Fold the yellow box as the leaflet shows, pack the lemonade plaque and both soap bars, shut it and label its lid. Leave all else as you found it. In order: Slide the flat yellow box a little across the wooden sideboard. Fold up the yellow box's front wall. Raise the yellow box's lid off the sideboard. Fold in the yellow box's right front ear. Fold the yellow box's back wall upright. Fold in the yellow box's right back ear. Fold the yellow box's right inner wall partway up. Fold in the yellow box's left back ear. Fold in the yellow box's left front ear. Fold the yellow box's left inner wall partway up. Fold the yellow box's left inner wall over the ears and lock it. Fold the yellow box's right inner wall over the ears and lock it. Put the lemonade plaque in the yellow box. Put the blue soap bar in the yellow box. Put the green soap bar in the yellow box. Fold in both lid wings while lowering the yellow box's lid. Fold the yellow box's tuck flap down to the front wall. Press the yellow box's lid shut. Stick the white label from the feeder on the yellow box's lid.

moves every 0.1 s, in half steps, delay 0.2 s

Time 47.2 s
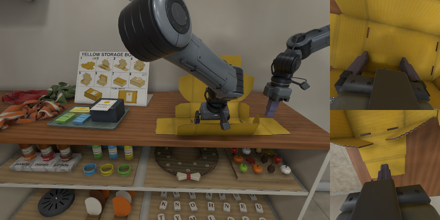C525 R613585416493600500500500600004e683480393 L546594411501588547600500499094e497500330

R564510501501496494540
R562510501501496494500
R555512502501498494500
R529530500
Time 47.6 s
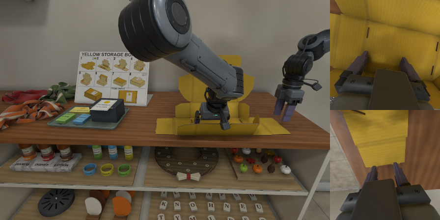C525 R627588416498600500498500600062e688475390 L546594411501588547600500499094e497500330

R504546502e482520509
R491538500
R492518503
R491506500
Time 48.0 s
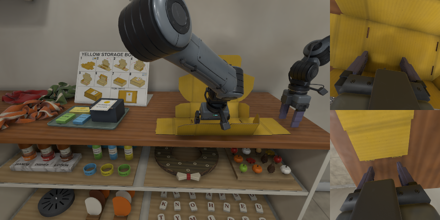C525 R631595416500600500497500600066e686478391 L546594411501588547600500499094e498500330

R488502501
R490500502
hold
R491496500507498503500
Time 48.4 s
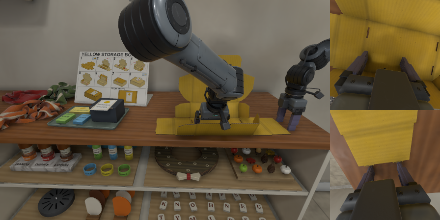C525 R630596416501600500497500600066e685479391 L546594411501588547600500499094e497500330

R491494500514498502500
R491494500514498502500
R491494500510500502500
R492494498505508503500
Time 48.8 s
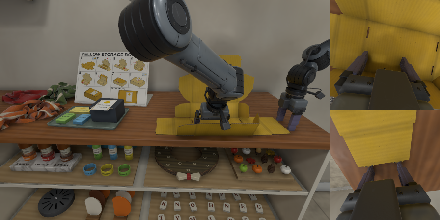C525 R630595416501600507498493600066e687478389 L546594411501588547600500499094e497500330

R492492498503516504500
R492484498501512507500
R489474499499504515500
R480462499497500521500
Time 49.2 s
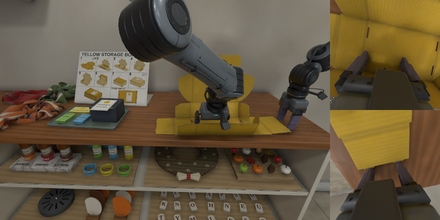C525 R630594416501599511505489599066e688477387 L546594411501588547600500499094e497500330

R473454501493496523500
R466456502493492530500
R463464503493492534500
R460470505493494534500
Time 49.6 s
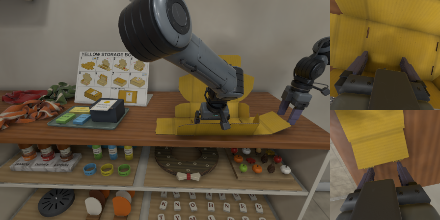C525 R626586416487599507505493600066e693470385 L546594411501588547600500499094e497500330

R455470507494496535500
R450466507495498529500
R446464506497500521500
R439464507498500508500
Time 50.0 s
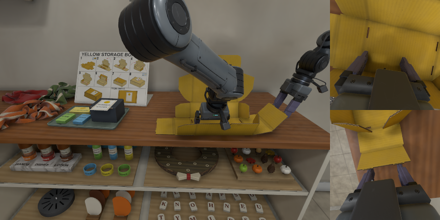C525 R618579416463593502502499600066e695468385 L546594411501588547600500499094e497500330

R437468501499500493500e479518530
R431476500500500482500
R434482500500500476500
R437486501499500473500
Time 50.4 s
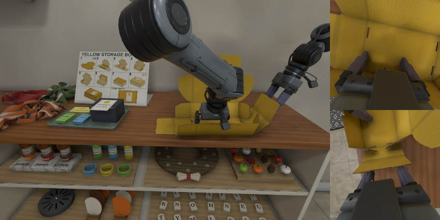C525 R606572417460591501502500600066e693470388 L546594411501588547600500499094e498500330

R450492503500500476500
R494502504501500494500
R542512500498500513500
R572524499500500524500
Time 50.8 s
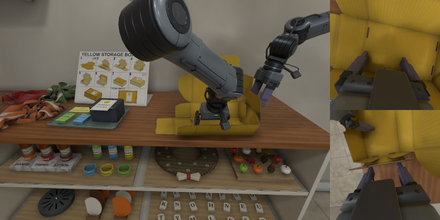C525 R592569418476597501501500600066e681479399 L546594411501588547600500499094e498500330

R576530503501500529500
R581528501501500527500
R583524497500500522500 L500516504
R573516495501500516500 L500498504
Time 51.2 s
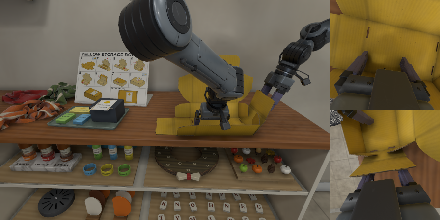C525 R606575417460592500501501600066e693470387 L546594411501588547600500499094e498500330

R561506493502500510500 L500480504
R535500497 L498478504
hold
hold
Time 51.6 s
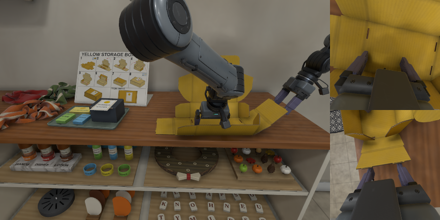C525 R621577416450587501501500600066e698464382 L546591411501588547600500499094e497499329

hold
hold
hold
R498502499
